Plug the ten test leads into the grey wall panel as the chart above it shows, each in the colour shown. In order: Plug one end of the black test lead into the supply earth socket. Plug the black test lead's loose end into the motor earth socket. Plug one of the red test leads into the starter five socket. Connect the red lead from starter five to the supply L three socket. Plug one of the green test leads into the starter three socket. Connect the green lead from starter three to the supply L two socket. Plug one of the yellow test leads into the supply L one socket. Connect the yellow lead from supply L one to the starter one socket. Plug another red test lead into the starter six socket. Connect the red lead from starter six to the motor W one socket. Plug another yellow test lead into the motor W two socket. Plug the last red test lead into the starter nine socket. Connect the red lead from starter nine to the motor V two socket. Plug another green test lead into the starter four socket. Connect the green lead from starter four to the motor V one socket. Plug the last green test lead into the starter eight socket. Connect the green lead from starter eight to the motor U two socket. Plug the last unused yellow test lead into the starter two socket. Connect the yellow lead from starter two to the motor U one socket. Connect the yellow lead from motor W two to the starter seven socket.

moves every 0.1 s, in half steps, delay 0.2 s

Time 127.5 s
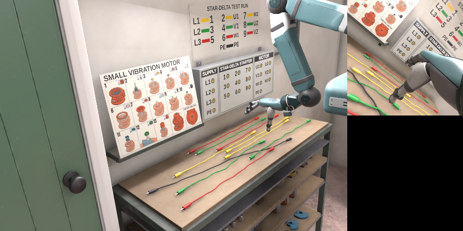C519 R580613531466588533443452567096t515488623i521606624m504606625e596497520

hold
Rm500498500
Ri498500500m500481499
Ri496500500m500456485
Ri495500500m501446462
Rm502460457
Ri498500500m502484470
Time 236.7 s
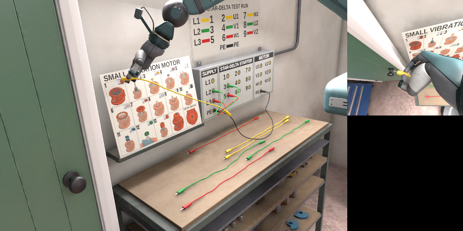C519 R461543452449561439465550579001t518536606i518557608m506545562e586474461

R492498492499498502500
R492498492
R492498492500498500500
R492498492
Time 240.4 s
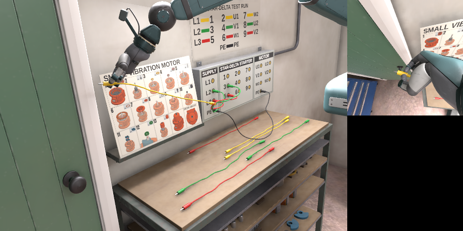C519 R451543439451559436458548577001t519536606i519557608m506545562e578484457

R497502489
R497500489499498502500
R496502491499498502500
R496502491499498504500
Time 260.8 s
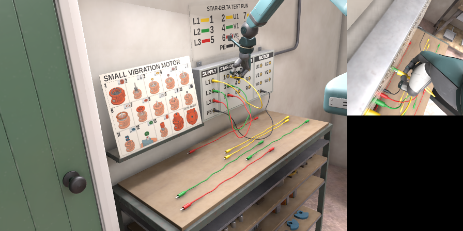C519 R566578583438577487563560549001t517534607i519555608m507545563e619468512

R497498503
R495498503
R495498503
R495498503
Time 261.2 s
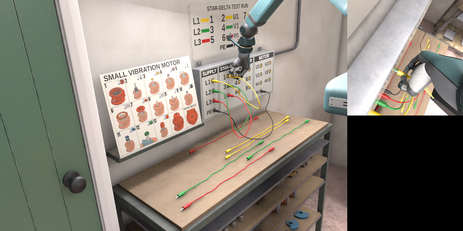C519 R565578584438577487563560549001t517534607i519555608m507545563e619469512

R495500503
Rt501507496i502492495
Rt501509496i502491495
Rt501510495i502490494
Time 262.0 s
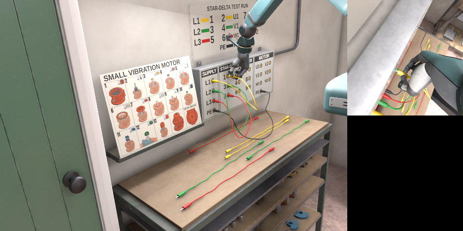C519 R564578584437577487563560549000t517534606i519554608m507545563e618469513

R493498509
R490498512t504526482i506476479m500500499
R488498513
R486500513500498500500
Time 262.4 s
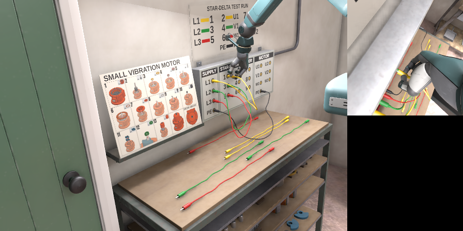C519 R563578585438577487563560549000t517535606i519554608m507545563e618470513

R488500513
R491498510
R491494510
hold
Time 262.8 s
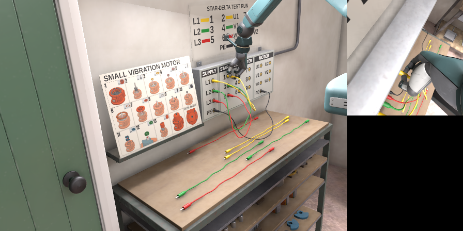C519 R563578586438577486563560549000t517535606i519555608m507545563e617471514

hold
R495496505t504522486i505478483
R500498500t501510495i502489494
Rt500499500i500501500
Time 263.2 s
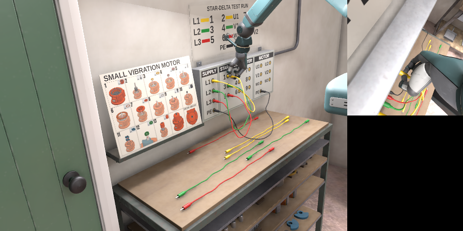C519 R563578586438577486563560549000t517536606i519555609m507545563e617471514

R498498499500500500500t500497500i499502500
Rt500495500i498504499
Rt500489500i498511498m500499504
Rt500494500i498512498m500499506
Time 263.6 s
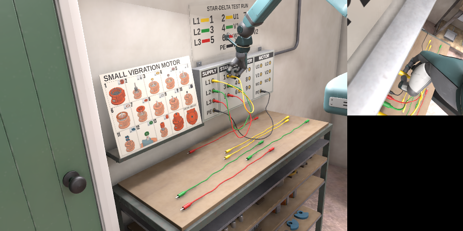C519 R562577586438577487563560549006t517531606i519559609m507545563e617470513

Rt500498500i498507499m500500506
R504498501i500501500m500500506
R511492499500502500500i500498500m500500505
R521486491m500499504
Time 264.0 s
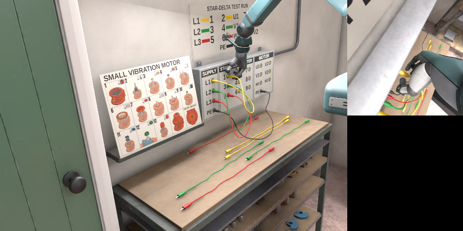C519 R563577586438577486563560550015t517527606i517568607m507544570e618470513

R546478469500504500500
R567474444502504501500
R565482416506494502500
R549494399512480501500t501501500
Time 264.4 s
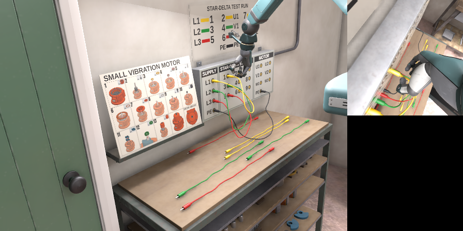C519 R571573580437577489564560548013t517527606i517567607m507543574e623463507

R523504394516468500500t501505498i501495498m500500499
R504512395520460501500t500502500i500498500m500500501
R493518398522456502500t500507498i501493498m500500499
R490520402523456500500t500499501i500501501m500501501
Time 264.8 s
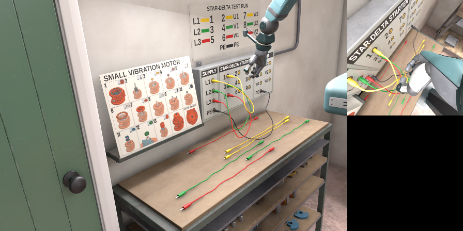C519 R578574558439578485551554567009t518530606i518564606m507543573e630454493

R487528405521456500500t501505498i501495498m500501499
R483538410523456500500t500497501i499503502m500500501
R477550417522456502500
R472560422522456502500
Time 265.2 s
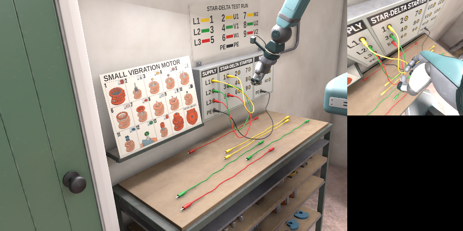C519 R576580538444580479525540588005t518533605i518561606m507544573e629452487

R468574427522456502500
R467584433524456503500
R465592439524458503500
R463598444522462502500
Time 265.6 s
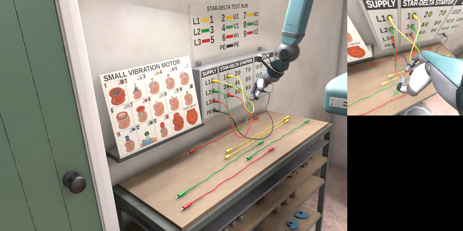C519 R571595523451584476495524597009t517529606i517565608m507543574e615459494

R462604450522464504500
R461606454522464504500
R460606456522466504500
R457604461522468504500
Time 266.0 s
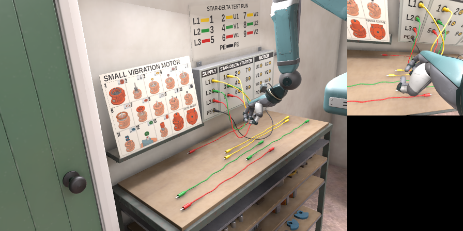C519 R563616513456587477467508594010t517529606i517565608m507543574e593482503

R445596481519474505500
R433584509517480505500
R424558541512490503500
R421534567506500502500
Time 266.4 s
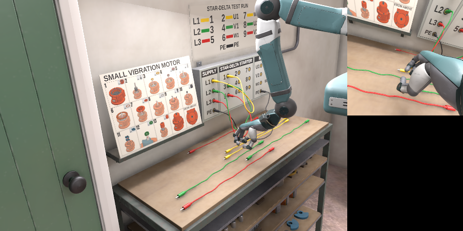C519 R550638510458589482448493585010t517529606i517565608m507543574e579506503

R421514584502506501500
R423508591502508501500
R424504593500508500500
R427502590500508500500
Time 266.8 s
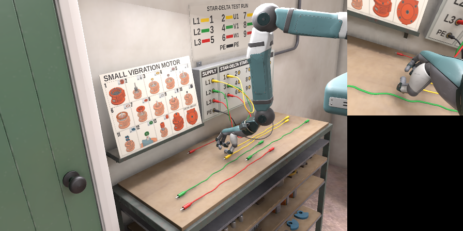C519 R535641525457589485451491587010t517529606i517565608m507543574e579511506

R440502575
R457502559502504501500
R470500541
R479500530500502500500
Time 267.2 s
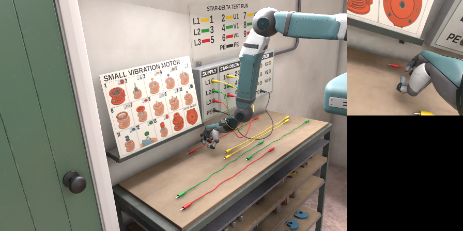C519 R522642540457589487454491589010t517529606i517565608m507543574e581515510

hold
R498500506
hold
hold
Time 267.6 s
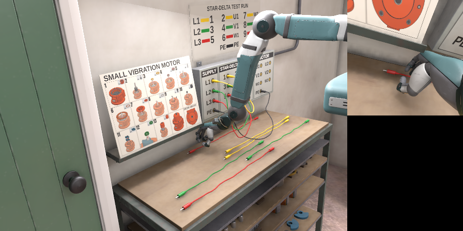C519 R519642544457589487455491589010t517529606i517565608m507543574e581516510

R482510499500498500500
R461520500500496500500
R451526499500494500500
R452528499500494500500
R471526498
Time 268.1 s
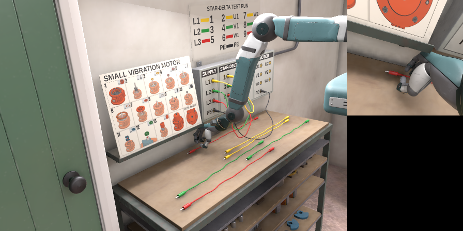C519 R514645544457589486454491588010t517529606i517565608m507543574e579521509

R488522499
R498516499
R500512500
hold
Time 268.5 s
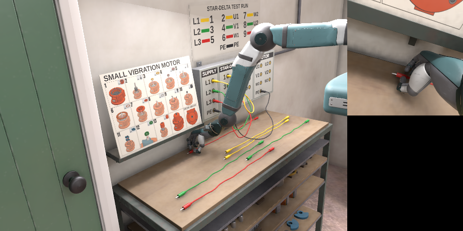C519 R508650544457589485452491587010t517529606i517565608m507543574e578527508

hold
Rt500504501i501495500
R499506502
Rt500504501i501494500
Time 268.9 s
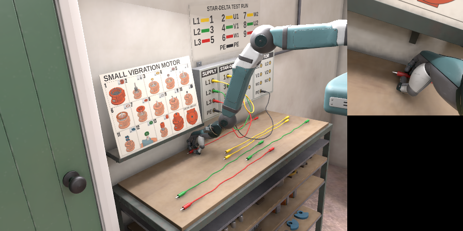C519 R509651543457589485452491587008t518530606i518564608m507543574e578528508

Ri500495500
Ri500495500
Rt499503500i500494499
Rt499501499i500498498
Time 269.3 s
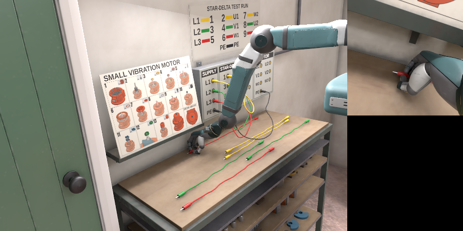C519 R508651543457589485452491587002t518533606i518557609m507543574e578528508

Rt500506497i501494496m500500498
Rt500511494i502490493m500500497
Rt500511495i502489494m500500497
Rt500512495i502488494m500500497
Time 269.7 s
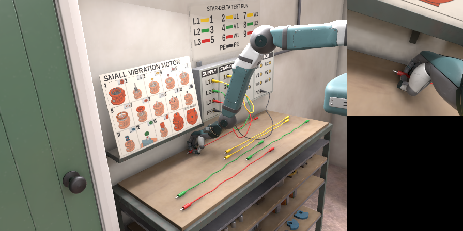C519 R508651543457589485452491587000t519534605i519555607m507543572e578528508

Rm500500497
R502504501t500512494i500488493m500500497
Rm500500497
hold
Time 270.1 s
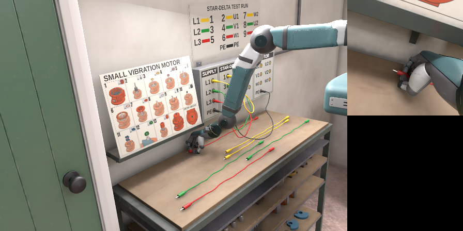C519 R508651544457589485452491587000t519534606i521555608m507543568e578528508

Rm500500497
hold
R502504501
R502496501t501512493m500501498
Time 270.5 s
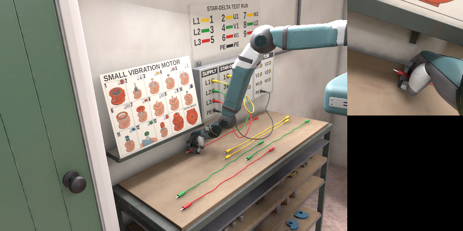C519 R508651544457589486452491587000t519534606i520555608m507543565e578528508

R505488495
R521480477500498500500t501511494i501490494
R539474455500496500500t500506497i500494497m500501499
R552474440500496500500t500505497i500495497
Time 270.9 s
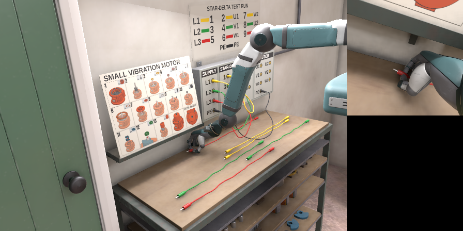C519 R510649542457589485451491587000t519534606i520555608m507544563e578524508

R560478434498496499500t500506497i500494497
R571484432t501508496i502492496
R577486430496498499500t501509495i502491495
R586488428494500498500t501510494i502490494
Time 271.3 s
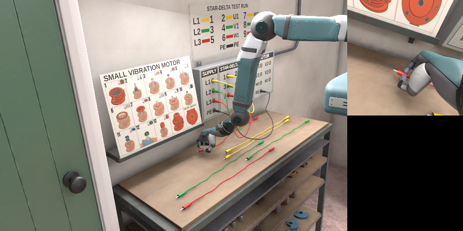C519 R523644529458589484449491586001t519534606i519555608m507545563e578515505

R590490429492502498500t500512493i501489493
R593492432492504498500t501512493i502488493
R594490437492504498500
R600486447488510497500
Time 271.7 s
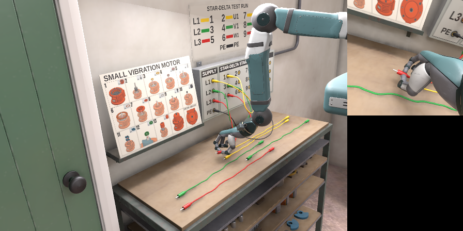C519 R542641514458589480450496587001t518535606i521555608m507545563e578509503

R602480462484516498500
R597470494482528497500
R588462526478538496500
R573460551478544496500
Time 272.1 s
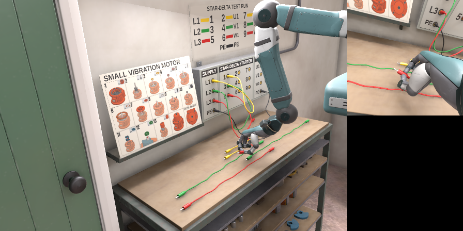C519 R563637507457587477461505592000t519535606i519555608m507545563e581506506

R558460568478544496500
R544458583480546497500
R539458592480546499500
R535456599482546499500
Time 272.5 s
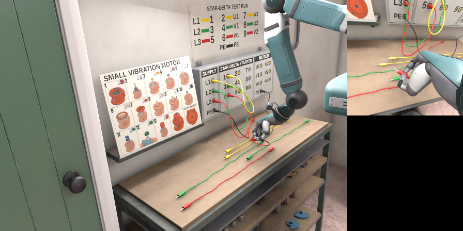C519 R576628519451585478492521597000t519535606i519555608m507545563e594493515

R534456603482544499500
R536454603480544499500
R537454606479544500500
R537454606481544501500
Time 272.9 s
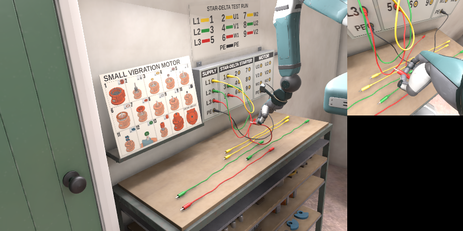C519 R582619540445582483524535591000t519535606i519555608m507545563e610479517

R537454606481542501500
R538454604481540501500
R536454603483538502500
R530458602485536502500
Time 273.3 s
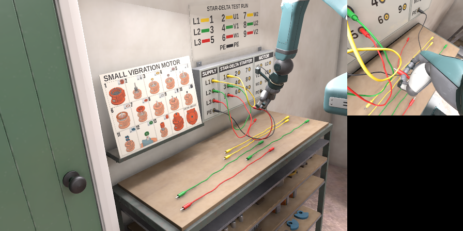C519 R589609562440579490550547573000t519535606i519555608m507545563e622472517

R518464600485530500500
R495478594490520499500
R475492584494510500500
R467502566
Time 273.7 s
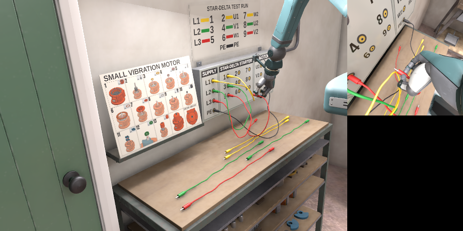C519 R591601583438578495563554555000t519535606i519555608m507545563e626473520

R469506545500498500500
R477506529
R485504519t500510494i502490494
R491502510t499506497i501494497
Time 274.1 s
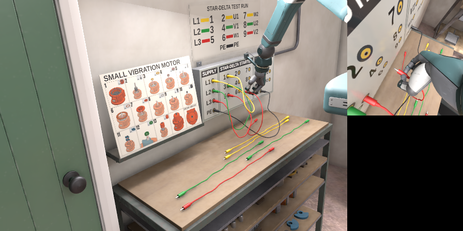C519 R585602594438578494563555554000t519535606i519555608m507545563e623479525

Rt499505497i501495497
hold
Rt500505497
hold
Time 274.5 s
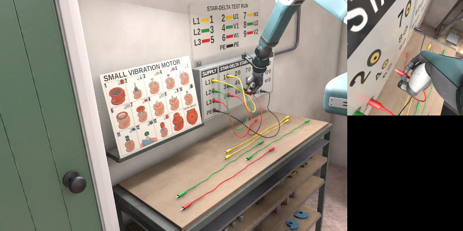C519 R584602595437578494563555554001t518535606i519556608m507545563e623480526

R496498505500498500500
R492496512499494498500
R490496514
R492498512
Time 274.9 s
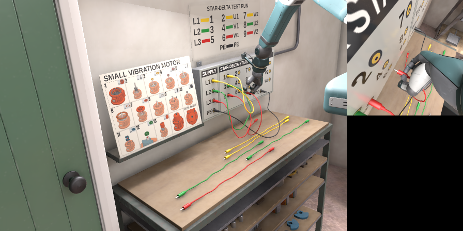C519 R583602596438578493563555555001t518535606i519556608m507545563e623481526

R494498507
R496498505
R496498505
R496498505
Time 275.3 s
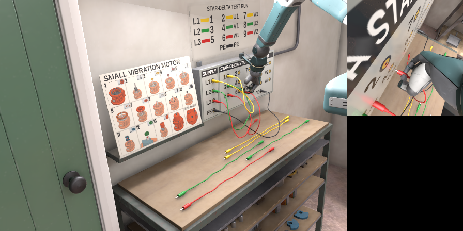C519 R582602598438578492562555556001t518535606i519556608m507545563e622482527

R497500503504502501500
R497502503507504504500i501494497
R497500503507504504500t501507496i502493496
R497500503t501508496i502491496
